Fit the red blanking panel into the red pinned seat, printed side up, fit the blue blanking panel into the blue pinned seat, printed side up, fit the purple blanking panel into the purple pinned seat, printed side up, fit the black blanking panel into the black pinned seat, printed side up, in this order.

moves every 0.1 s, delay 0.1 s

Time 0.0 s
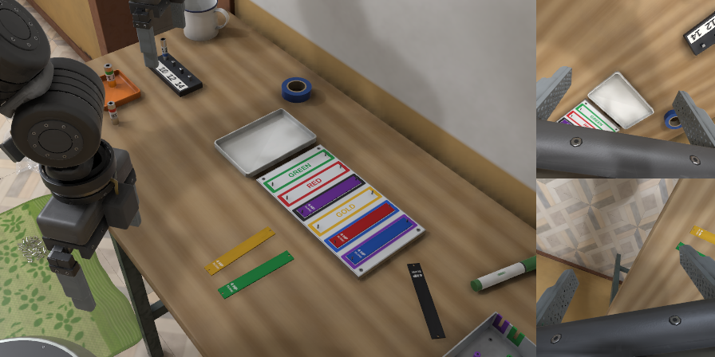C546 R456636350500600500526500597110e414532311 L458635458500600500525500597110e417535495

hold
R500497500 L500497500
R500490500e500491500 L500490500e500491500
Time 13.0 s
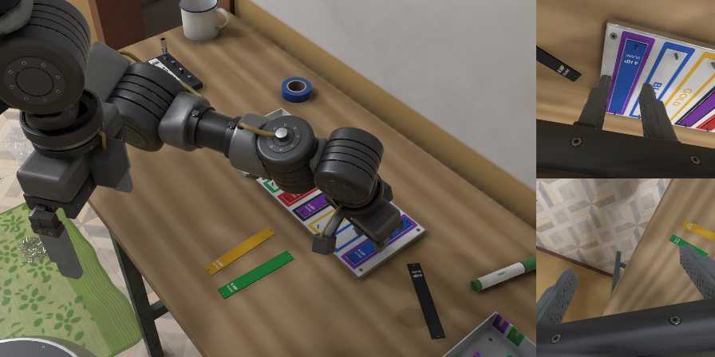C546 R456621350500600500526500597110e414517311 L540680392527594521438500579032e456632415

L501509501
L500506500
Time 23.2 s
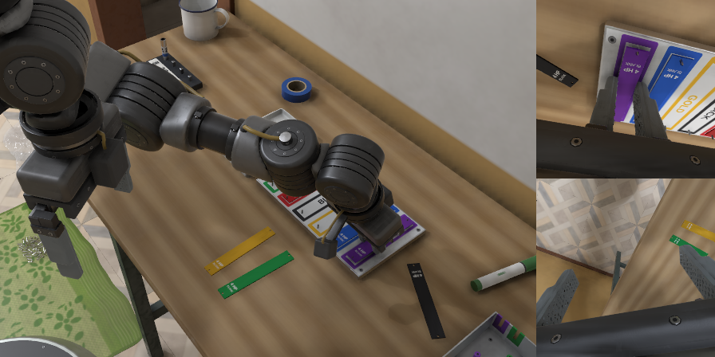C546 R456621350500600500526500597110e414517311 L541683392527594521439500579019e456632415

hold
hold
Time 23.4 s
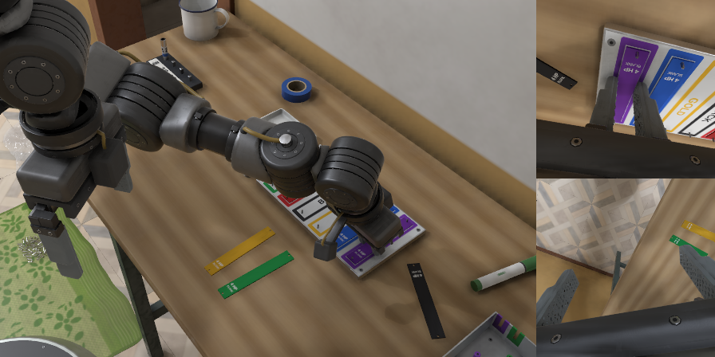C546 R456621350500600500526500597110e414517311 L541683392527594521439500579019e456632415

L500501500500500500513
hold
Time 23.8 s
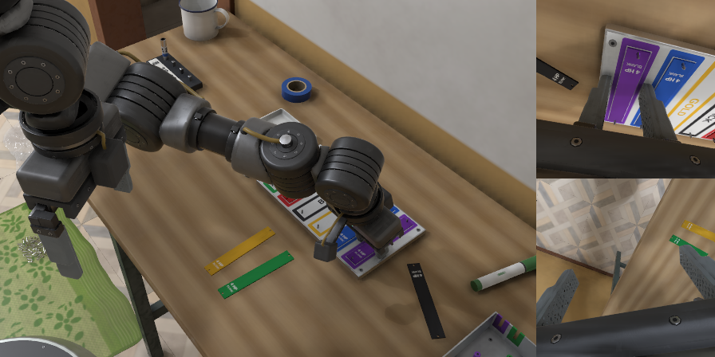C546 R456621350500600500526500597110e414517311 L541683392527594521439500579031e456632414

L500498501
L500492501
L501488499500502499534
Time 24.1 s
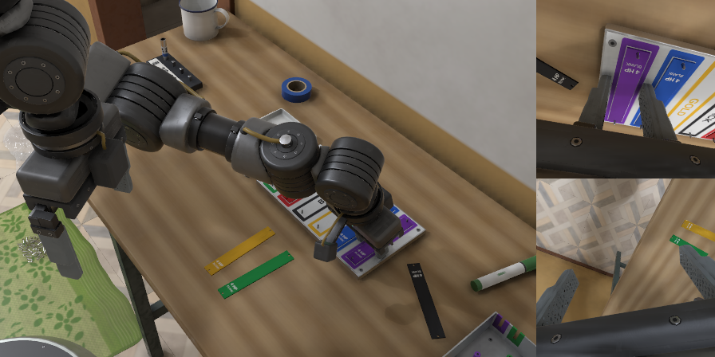C546 R456621350500600500526500597110e414517311 L541683392527594521439500579032e456632415

L503489496501506499500
L505492494502511498500
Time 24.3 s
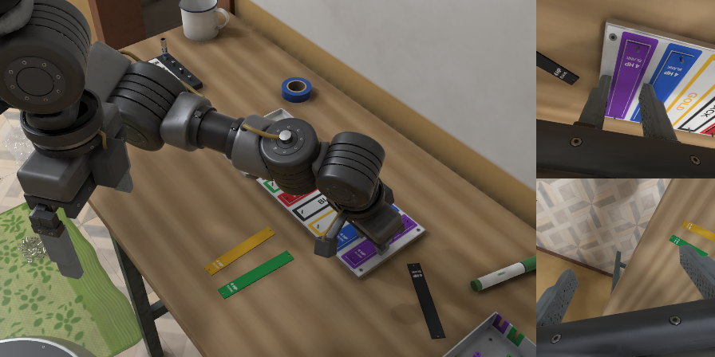C546 R456621350500600500526500597110e414517311 L541681392528594521439500579032e456632415

L508493492502514496500
L509495491502517495500
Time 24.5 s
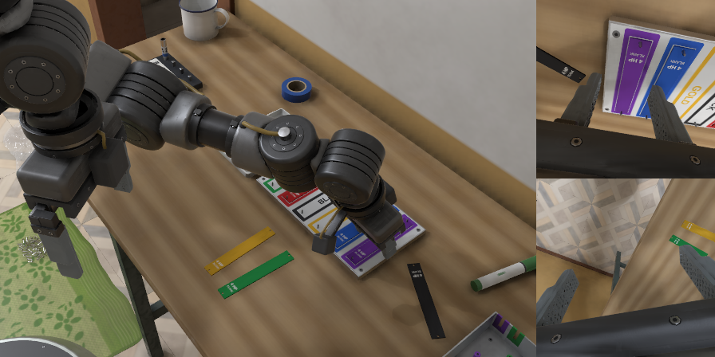C546 R456621350500600500526500597110e414517311 L542679391530593520445500584059e456632415

L509496490502518495500
L509497490502518495500
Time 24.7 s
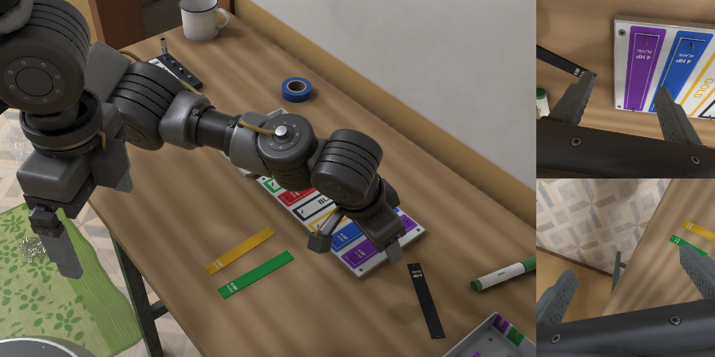C546 R456621350500600500526500597110e414517311 L544678389536592518455500589066e456633416

L509498490502518495500
L509498490502518495500
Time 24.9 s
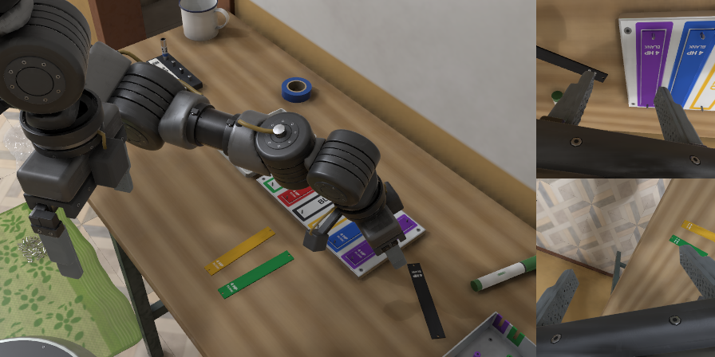C546 R456621350500600500526500597110e414517311 L546677387541590514467500594066e456634417

L509499490501518495500
L509499490500518495500
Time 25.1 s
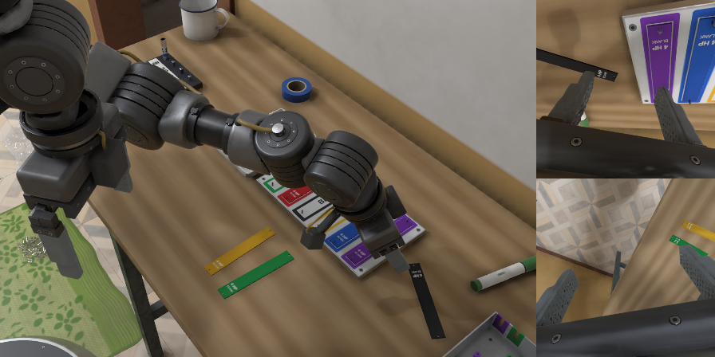C546 R456621350500600500526500597110e414517311 L548677385545589510479500598066e455634418

L508499490500518495500
L508499490500518494500
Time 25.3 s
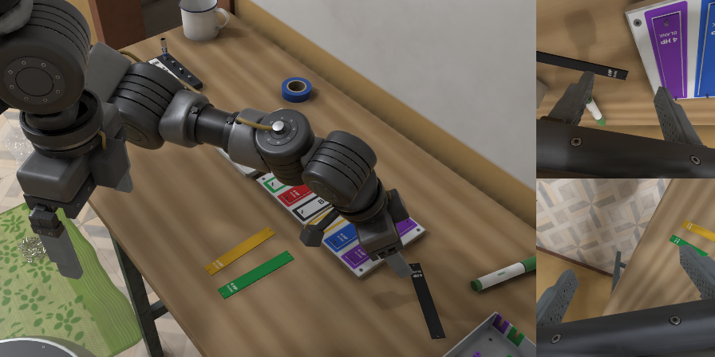C546 R456621350500600500526500597110e414517311 L550677383549587504492500600066e455635419

L509499491499518494500
L509500491499518494500e503498509
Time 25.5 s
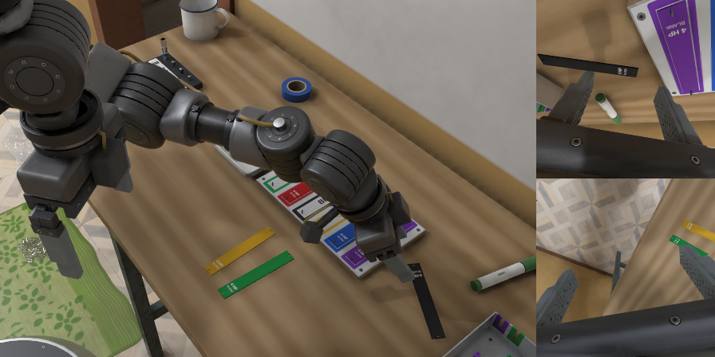C546 R456621350500600500526500597110e414517311 L551677381553585498504500600066e455636420

L509500491499518495500
L508501490499518495500
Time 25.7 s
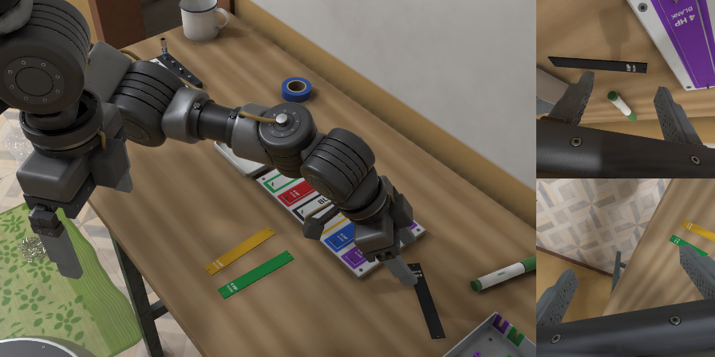C546 R456621350500600500526500597110e414517311 L553677379556583491517500599066e455636422

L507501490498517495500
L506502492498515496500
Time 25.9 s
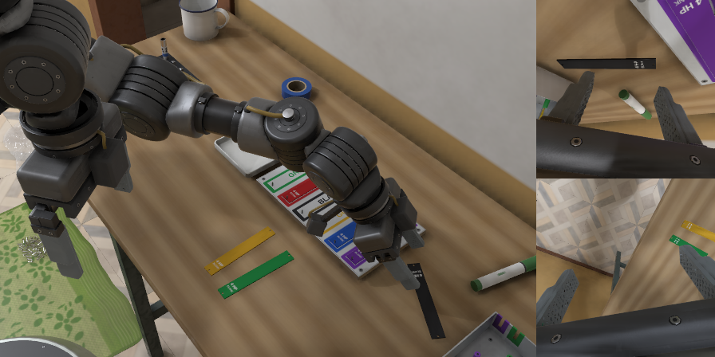C546 R456621350500600500526500597110e414517311 L555677377557581483529499596066e456634423

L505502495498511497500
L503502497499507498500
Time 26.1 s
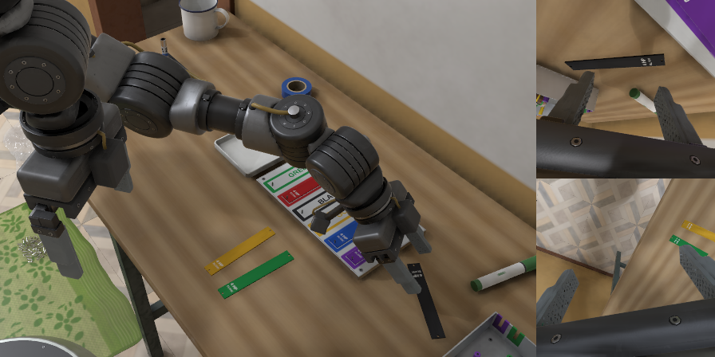C546 R456621350500600500526500597110e414517311 L556678375557579476540500592066e457633423

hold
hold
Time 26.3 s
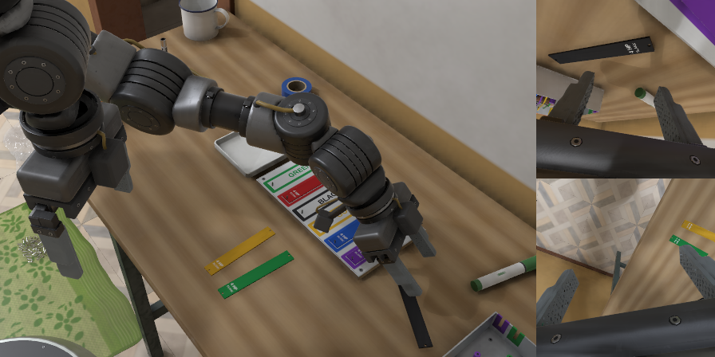C546 R456621350500600500526500597110e414517311 L557678375557578472545500590066e458632424

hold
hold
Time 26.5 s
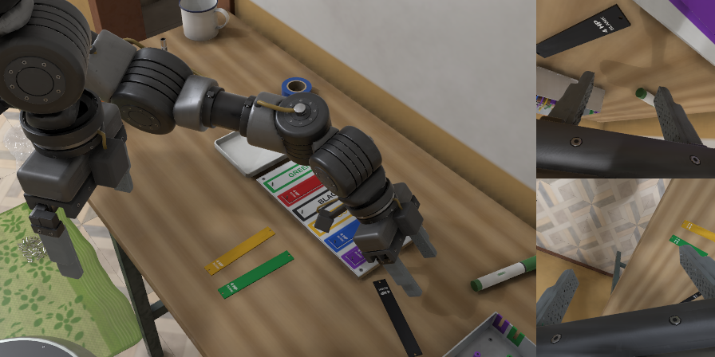C546 R456621350500600500526500597110e414517311 L557678375557577472545500589066e458632424

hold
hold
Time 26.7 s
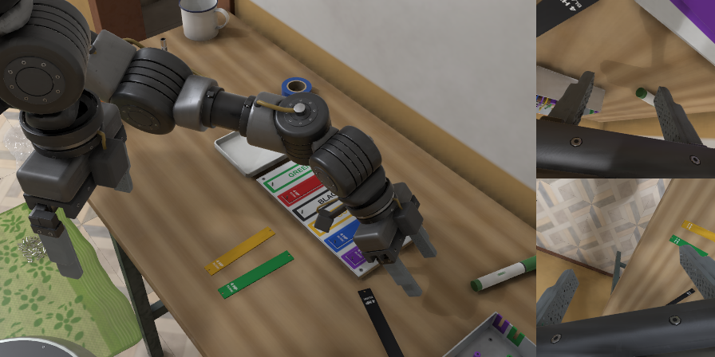C546 R456621350500600500526500597110e414517311 L557678375557577472545500589066e458632424

L495498496501500502487
L488496491501500503500
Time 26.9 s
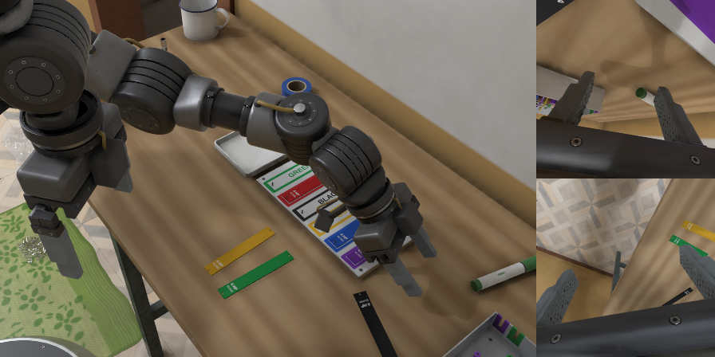C546 R456621350500600500526500597110e414517311 L557678375557577472545500589066e458632424

L478495484502500505500
L471498480504500507500
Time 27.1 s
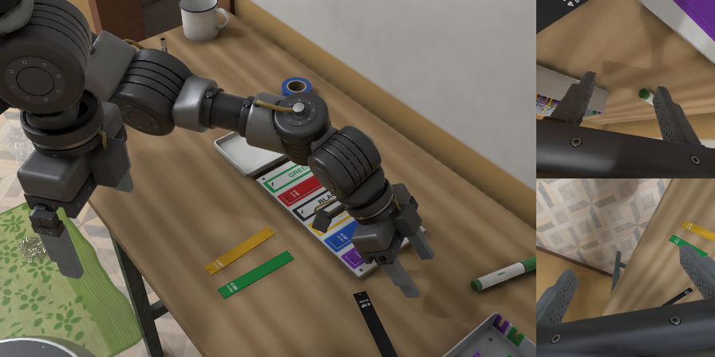C546 R456621350500600500526500597110e414517311 L555677373555579472545500589056e457633423

L467502476505500508500
L467505476504500508500
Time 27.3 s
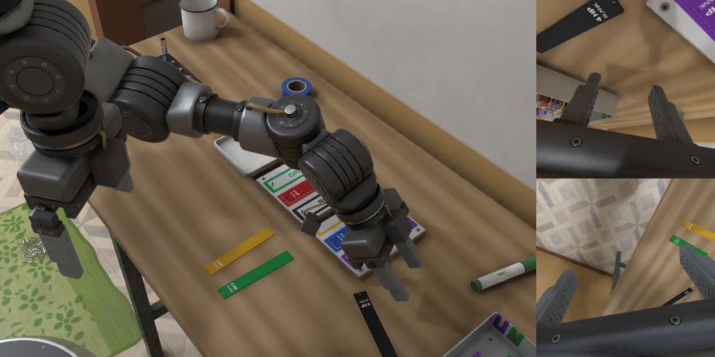C546 R456621350500600500526500597110e414517311 L549677369551582474545500589053e456635421

L474508481503500507500
L484509488502500505500
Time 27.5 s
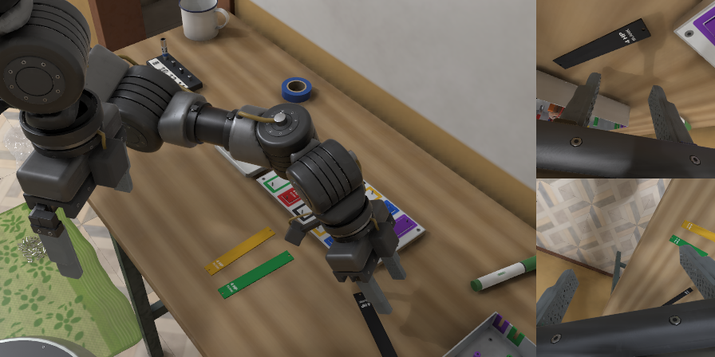C546 R456621350500600500526500597110e414517311 L543678364547585477545500589053e454637418

L493506495
L497502499
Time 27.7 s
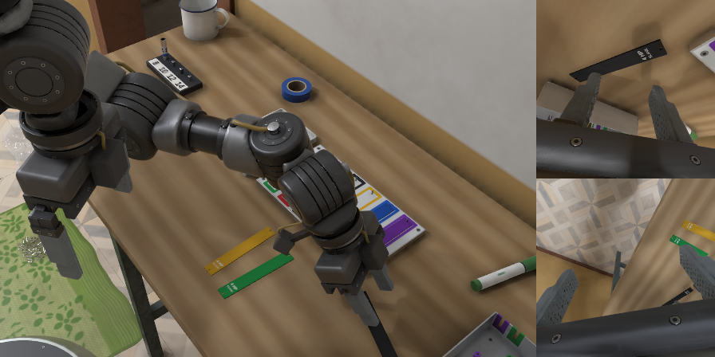C546 R456621350500600500526500597110e414517311 L539679361544587478545500589053e453637415

hold
hold
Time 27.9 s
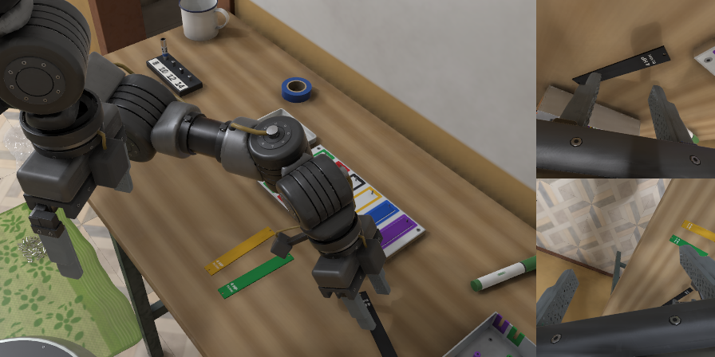C546 R456621350500600500526500597110e414517311 L538680361543587478545500589053e452638415

L500500500
L501503499
L502509498
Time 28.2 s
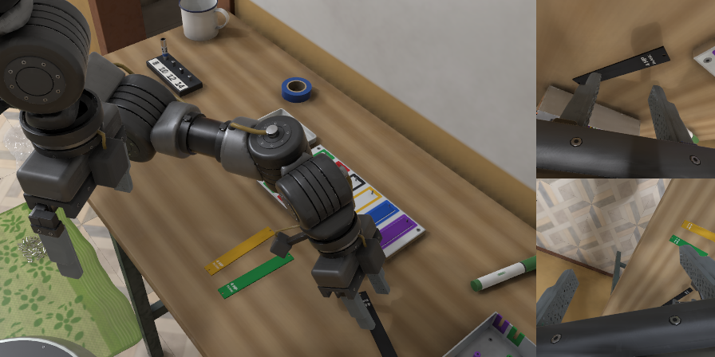C546 R456621350500600500526500597110e414517311 L538680361543588478545500589053e452638415

L502512498
L501511499
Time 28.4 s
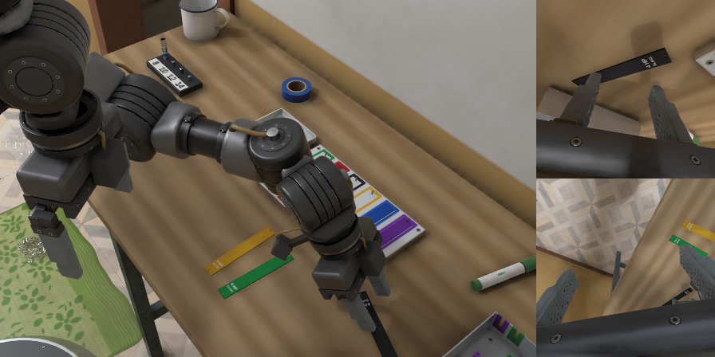C546 R456621350500600500526500597110e414517311 L539682361543588478545500589053e453637415

L500508499
L499506499
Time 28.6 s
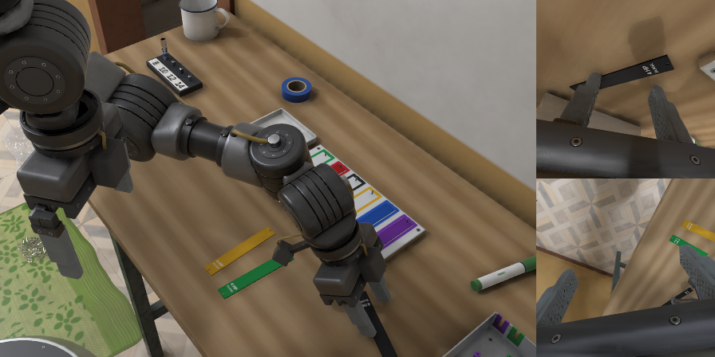C546 R456621350500600500526500597110e414517311 L539684361543588478545500589053e453637415

L496503497501500501491
L493501495
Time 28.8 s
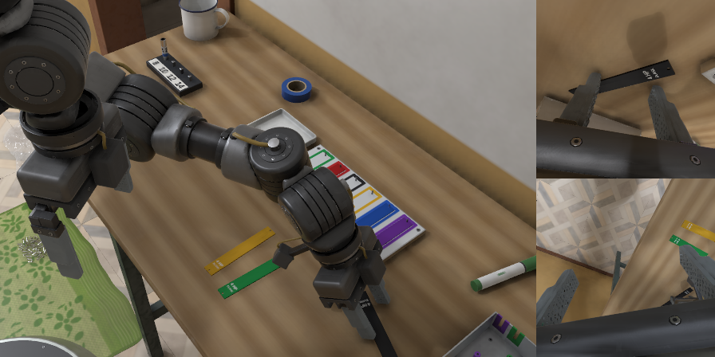C546 R456621350500600500526500597110e414517311 L539685360543588478545500589053e452637415

L488501494501500502486
L484501494502500504500
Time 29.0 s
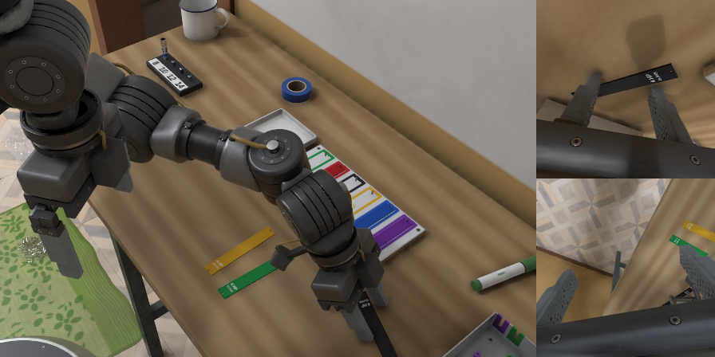C546 R456621350500600500526500597110e414517311 L538685360542588479545500589046e452638414

L480501493502500505496
L479501490503500505500
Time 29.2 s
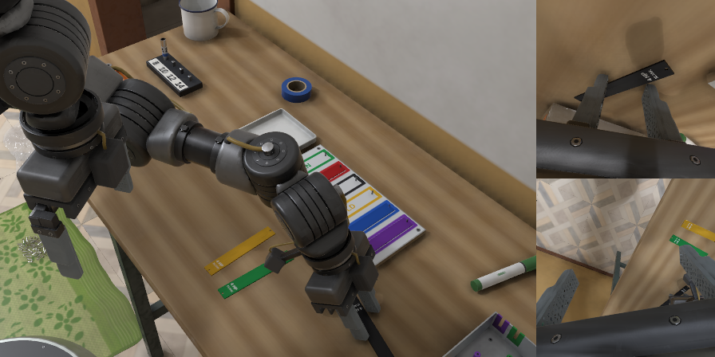C546 R456621350500600500526500597110e414517311 L535686358541589480545500589038e451639413

L481501488503500505500
L482501485503500505500
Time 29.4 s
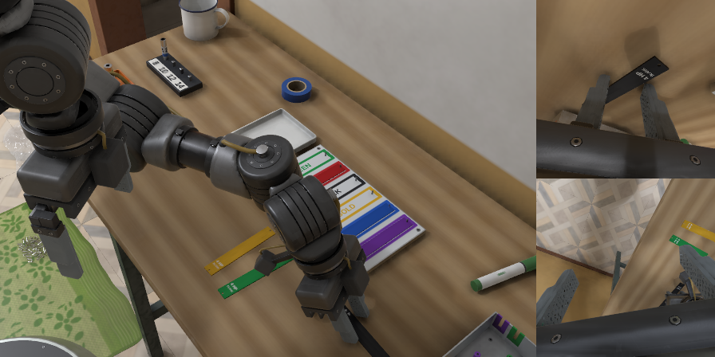C546 R456621350500600500526500597110e414517311 L531686357538591481545500589034e449640411

L486501486502500505500
L490501488
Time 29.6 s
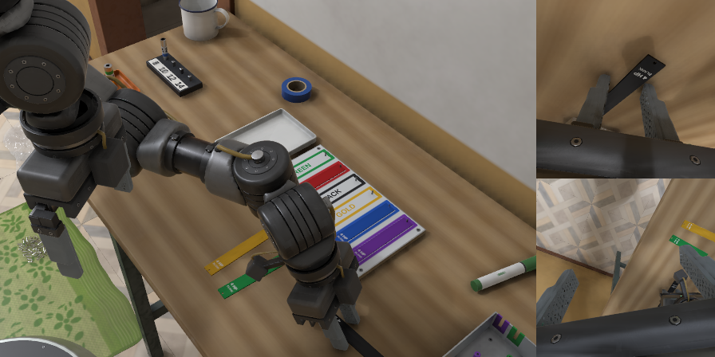C546 R456621350500600500526500597110e414517311 L527686354534592483545499589034e449640409

L495499493501500502497
L501496498
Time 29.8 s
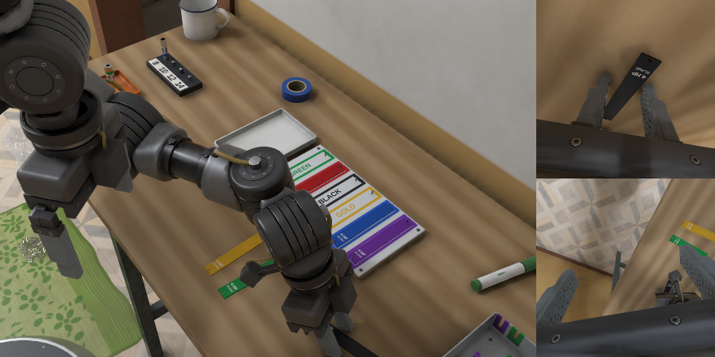C546 R456621350500600500526500597110e414517311 L525686352532593484545500589034e448639407

L504494501500500501500
hold
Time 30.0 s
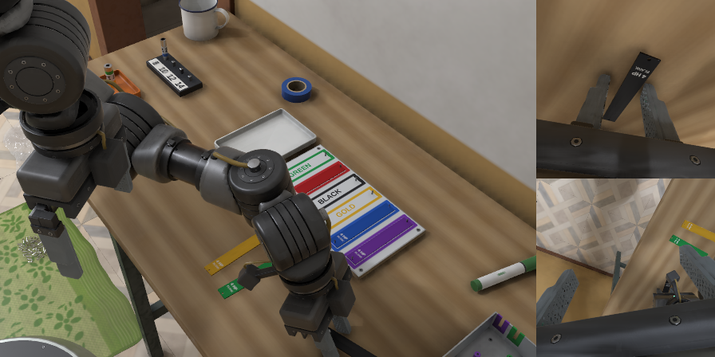C546 R456621350500600500526500597110e414517311 L525685351532594485545499589034e449638406

hold
hold
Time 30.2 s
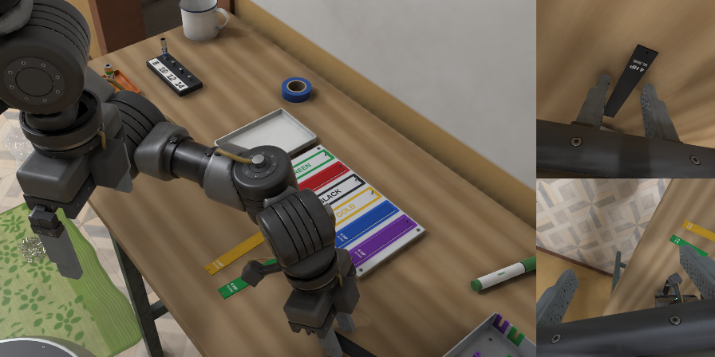C546 R456621350500600500526500597110e414517311 L526684351531594485545500589034e449638406

hold
L500500500
hold
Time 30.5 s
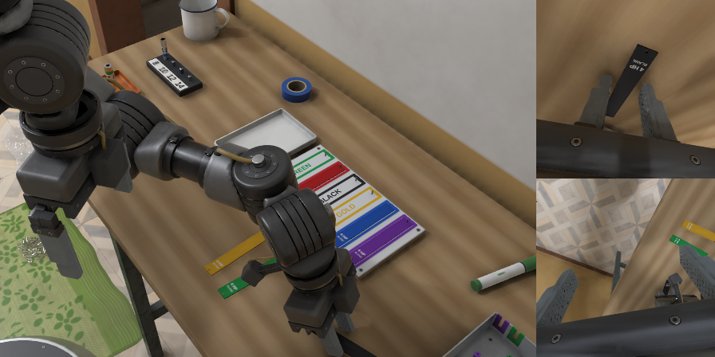C546 R456621350500600500526500597110e414517311 L526684351531594485545500589031e449638405

hold
L500501501500505500500
L500501501500510500500
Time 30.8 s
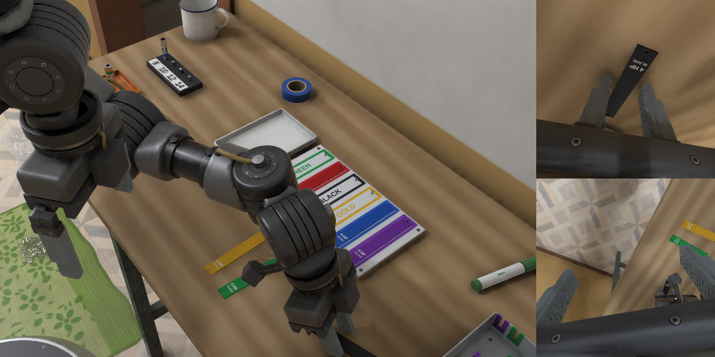C546 R456621350500600500526500597110e414517311 L526684351531594484545500589031e449638406

L500502502500511500500
L500502501500510500500
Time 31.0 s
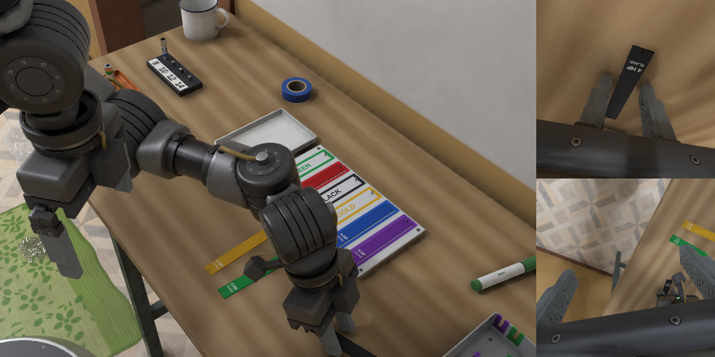C546 R456621350500600500526500597110e414517311 L526685352530594482552500585031e450637406

L499503501500506500500
L500503500
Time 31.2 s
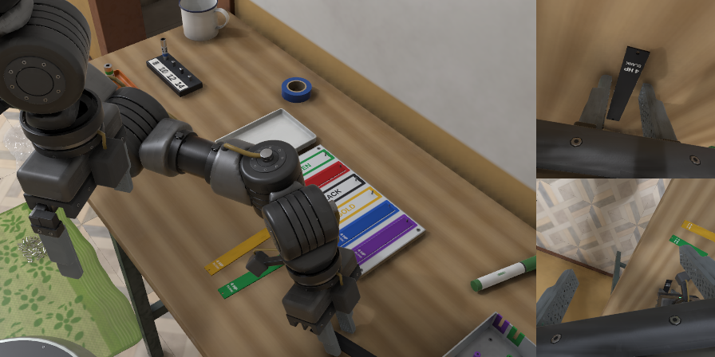C546 R456621350500600500526500597110e414517311 L526685352528594480558500582031e450637407

L500503500
L500502500500500500469
